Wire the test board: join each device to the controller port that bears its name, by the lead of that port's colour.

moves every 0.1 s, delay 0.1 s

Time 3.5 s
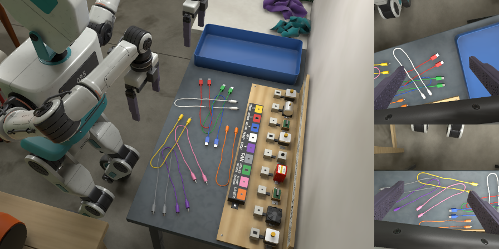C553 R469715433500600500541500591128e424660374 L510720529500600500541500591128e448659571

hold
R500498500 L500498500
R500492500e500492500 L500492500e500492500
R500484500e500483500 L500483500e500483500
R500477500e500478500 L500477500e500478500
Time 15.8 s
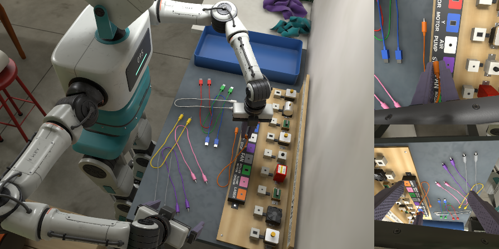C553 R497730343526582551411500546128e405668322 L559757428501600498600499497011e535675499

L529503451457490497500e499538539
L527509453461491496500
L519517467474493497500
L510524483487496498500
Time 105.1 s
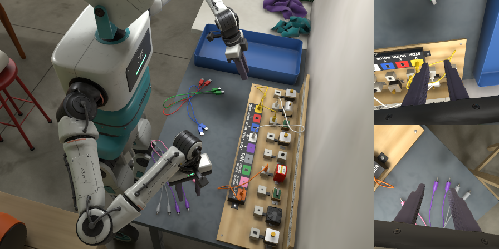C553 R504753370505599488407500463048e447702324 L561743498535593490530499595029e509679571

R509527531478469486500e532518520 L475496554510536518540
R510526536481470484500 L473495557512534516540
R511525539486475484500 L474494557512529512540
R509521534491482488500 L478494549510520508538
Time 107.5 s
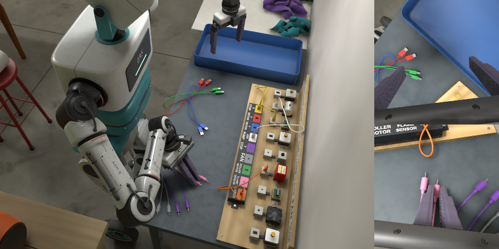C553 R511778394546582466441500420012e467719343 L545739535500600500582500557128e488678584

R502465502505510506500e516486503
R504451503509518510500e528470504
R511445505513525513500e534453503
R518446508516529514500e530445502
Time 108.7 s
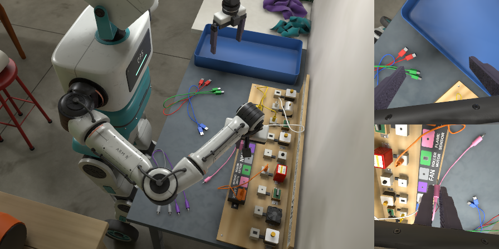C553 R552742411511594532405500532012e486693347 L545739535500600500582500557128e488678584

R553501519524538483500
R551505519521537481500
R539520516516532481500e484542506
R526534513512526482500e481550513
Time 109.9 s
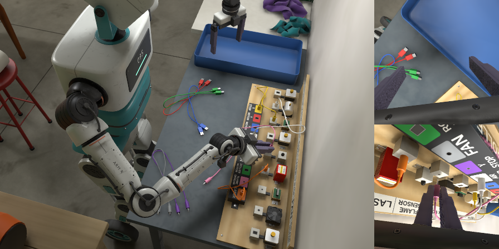C553 R580763422575557533460500592012e471727353 L545739535500600500582500557128e488678584

hold
hold
R500503501
R500507502
R500508501
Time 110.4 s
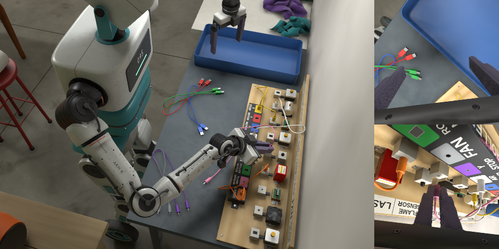C553 R580764422575557533460500592012e471727353 L545739535500600500582500557128e488678584

R499508500
R498511499
R497516499499500502500
R497521498
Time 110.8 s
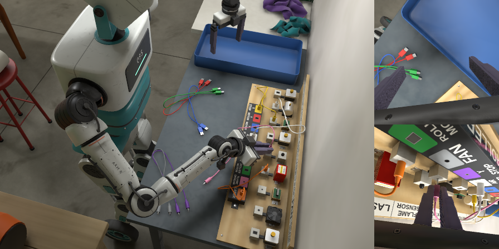C553 R580765422577555533460501592012e469729354 L544739535500600500582499557128e488678584

R495527498499500505500 L501501500
R494531497498500507500
R493534497
R494529498498500507500
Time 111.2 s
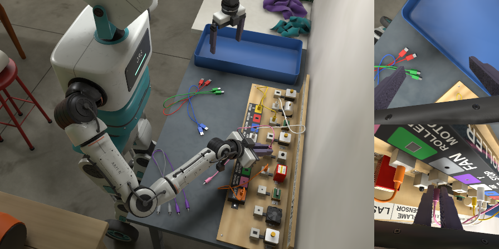C553 R580768422577554533459501591013e468729354 L544739535501600500582499557128e488678584

R495524499
R499513500498500506500
R501503501499500504500
R502501502500500502500
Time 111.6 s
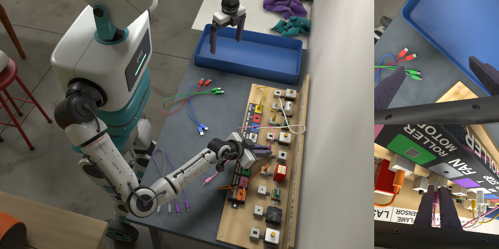C553 R579769422576556533459501591012e468730354 L544739535500600500582499557128e488678584

hold
hold
hold
R500492500
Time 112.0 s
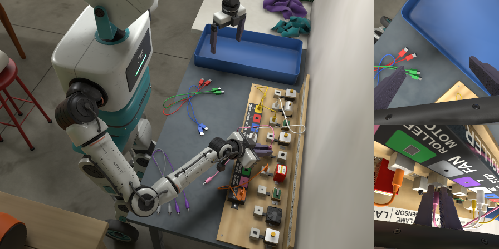C553 R580769422575557533459500591012e469729354 L545739535500600500582500557128e488678584

R500481500500499501500
R501465500498496504500
R498454500496491508500
R488454502491482515500
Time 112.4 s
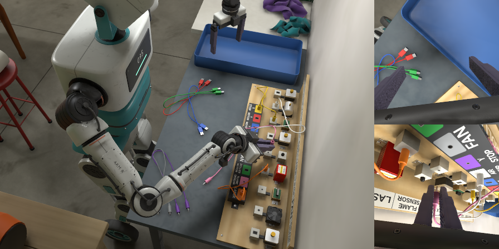C553 R580755422569562536454500589012e475720350 L545739535500600500582500557128e488678584

R475460505486473520500e532447498
R462474508481468522500
R452489511477465521500
R451498510474465518500
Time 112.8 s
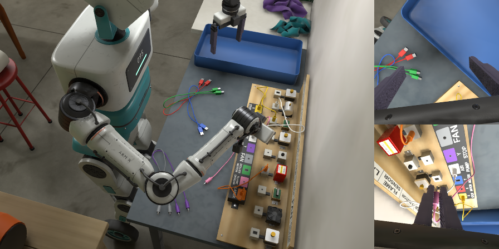C553 R567743424534586539423501564012e485703351 L545739535500600500582500557128e488678584

R453500508471465515500
R454501508469465511500
R456501508468465507500
R457504508468466502500e517469539
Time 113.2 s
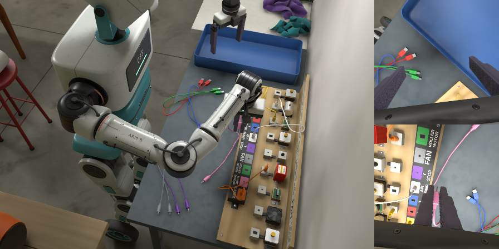C553 R544743429501600499400501507012e499687369 L545739535500600500582500557128e488678584

R459509508469467498500e513456539
R469524504470468494500e510470542
R480538502472469491500e507496544
R490548501475470489500
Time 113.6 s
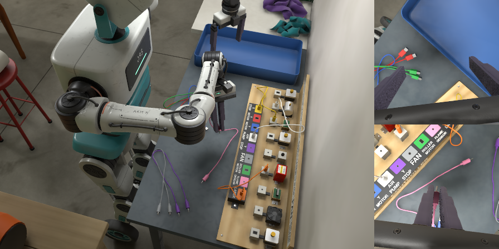C553 R531751431517591461407501463012e503676383 L544739535500600500582500557128e488677584

R497552500479472487500
R499546501486480490500e499529527
R499537501493489494500
R500525500
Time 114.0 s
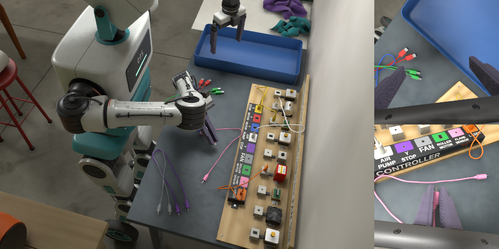C553 R529772431547572449426500432012e504685400 L544739535500600500582500557128e488679584

R500513500500499500516
R500505501
hold
R500500500
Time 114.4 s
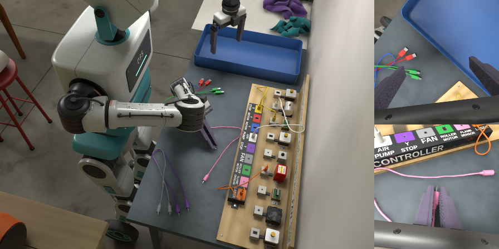C553 R529777431549571449428500431012e504690402 L545739535500600500582500557128e488679584

hold
hold
hold
hold
hold
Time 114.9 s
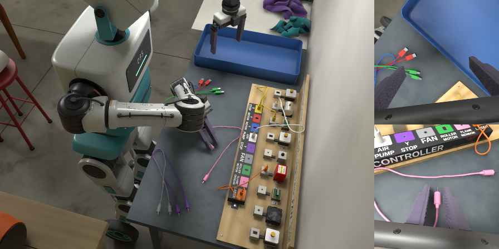C553 R529777431548571449428500431028e504690402 L545739535500600500582500557128e488679584

hold
R500499500
R500488500
R500477500
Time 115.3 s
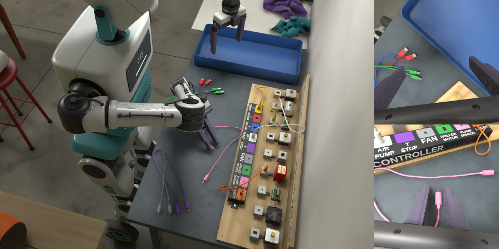C553 R529775431549571449428500431028e504688401 L545739535500600500582500557128e488679584

R500482500
hold
R500499500
hold
R500500500500499500491
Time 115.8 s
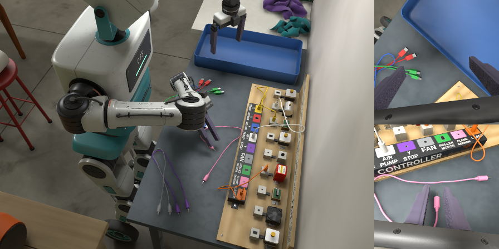C553 R529770431548571449428500431028e504686400 L545739535500600500582500557128e488679584

R496504500500496499500
R492508501500492499500
R492509502500492500500
R495510501500495500500
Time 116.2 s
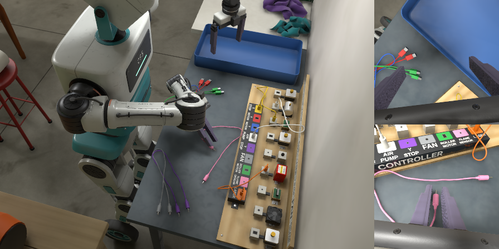C553 R527772432553571453434500425019e504686400 L545739535500600500582500557128e488679584

R498513501
R499515501500499500500
R500511500
R500506499e499507497
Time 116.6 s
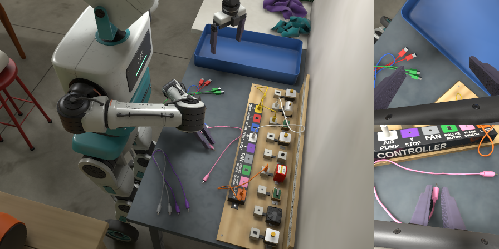C553 R526778432555570455436500423019e504690401 L545739535500600500582500557128e488679584

Re499506497
hold
hold
R500502500500500501481
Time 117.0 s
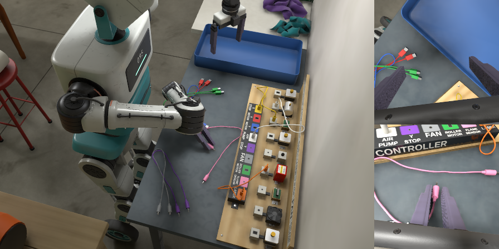C553 R526778432555570455436500423019e503691400 L545739535500600500582500557128e488678584

hold
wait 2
R500501499500500500500
hold
hold
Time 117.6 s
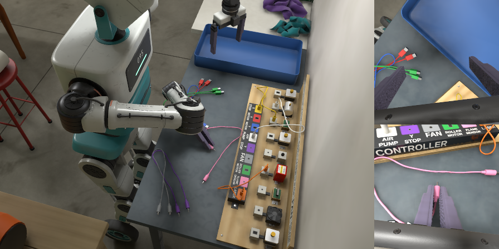C553 R526778432555570455436500423012e503691400 L545739535500600500582500557128e488678584

hold
R500494500501502501500
R500484500502504503500
R502470501506511506500
R504459502510518509500
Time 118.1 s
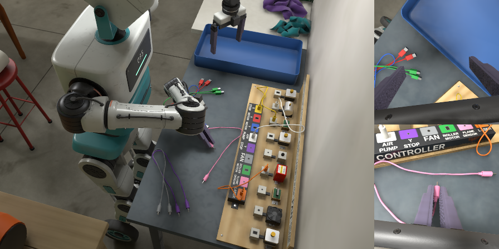C553 R526773432550573454433500426012e504689399 L545739535500600500582500557128e488678584

R507453501514525512500e501473475
R510452500518529513500e499469473 Le500500499
R520457500522531511500e497480471
R531466497523532508500e495492470
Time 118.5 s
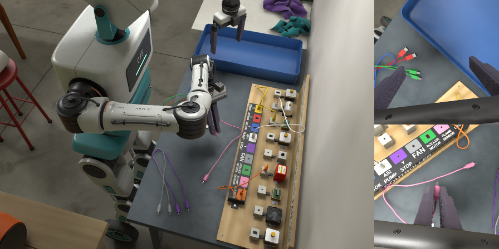C553 R530752433518590461409500458012e504678388 L545739535500600500582500557128e488678584

R539480493525532505500e494501470
R544489493526533502500
R545494491526534498500
R544498490526534494500e490522468
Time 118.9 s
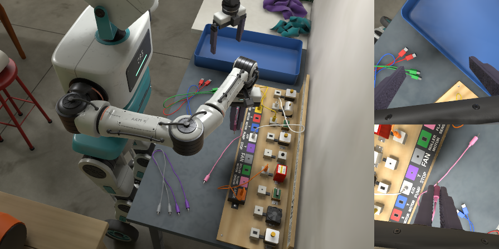C553 R548744430499600496400500509012e502677375 L545739535500600500582500557128e488678584

R544499489526535491500
R545500488525535487500
R545504489523535483500
R542511490520535482500
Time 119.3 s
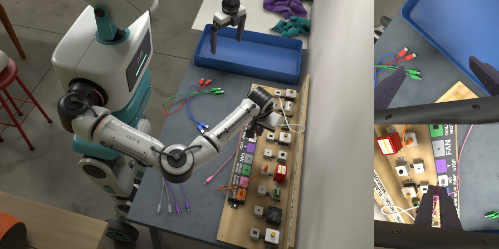C553 R568743425523593530420501560012e495687360 L545739535500600500582500557128e488678584

R531525492516532481500
R517539495512527482500
R506539500508518486500
R500531503504509492500
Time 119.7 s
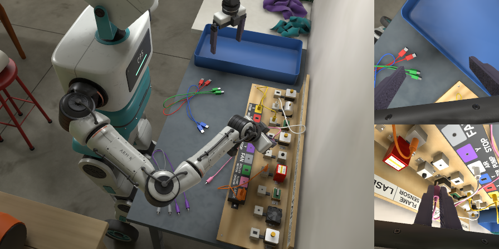C553 R580756421559575530455500589012e485702350 L545739535500600500582500557128e488678584

R498521502502504497500
R499512502
hold
hold
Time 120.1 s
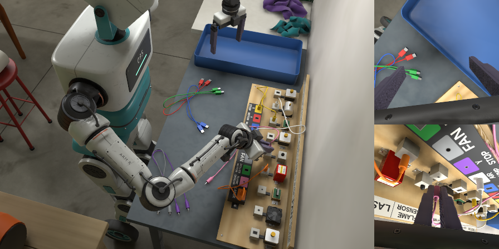C553 R580764421565571529460500592012e482711350 L545739535500600500582500557128e488678584

hold
R500504500496499507500e512488507
R500508501493499513500
R500507502495500510500
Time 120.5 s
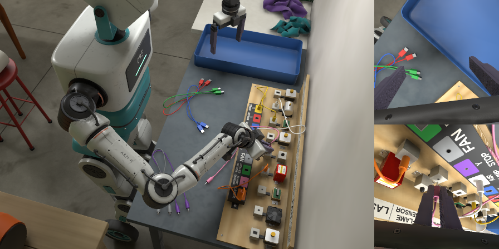C553 R580765421559576526459500591012e484709352 L544739535500600500582500557128e488678584

R499507501
R499507499
R499508499
hold
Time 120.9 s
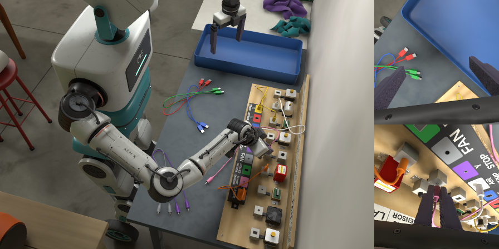C553 R580767422555580524459501591012e487707355 L544739535500600500582500557128e488678584

hold
hold
R498507499499500502500
R497511499
R496514498499500503500
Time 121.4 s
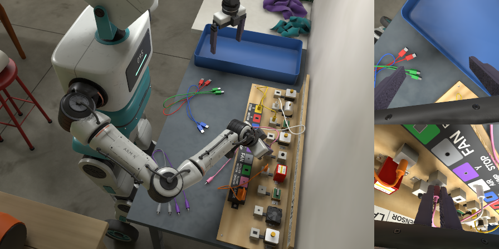C553 R580768422555580524459501591012e487707355 L544739535500600500582500557128e488678584

R495517498
R494520497499500504500
R493519497
R493519497498500505500
